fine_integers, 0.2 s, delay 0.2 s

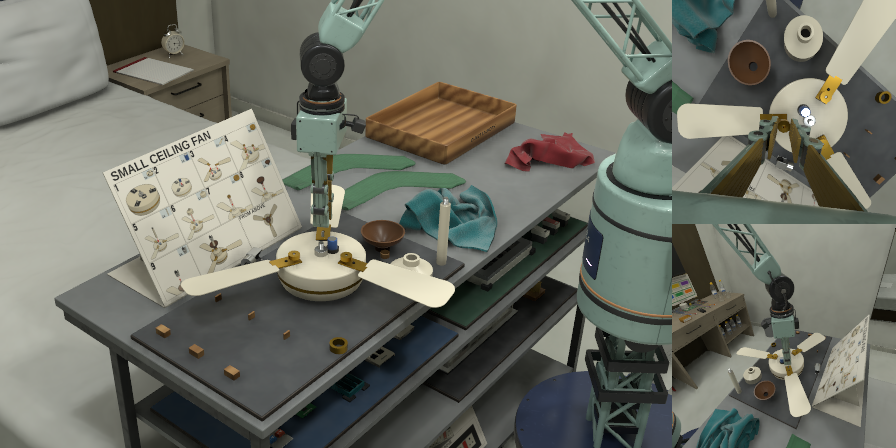R 735 98 947, 0 1 -100, 14 99 1, 23. Base. Camera 627 1719 1885, 4 -86 -51, -100 -5 0
73484,9774,94742,2193,31334,209,2285,0,0,0

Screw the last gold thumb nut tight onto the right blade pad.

73505,9383,93309,1802,31336,-53,978,3,13,3
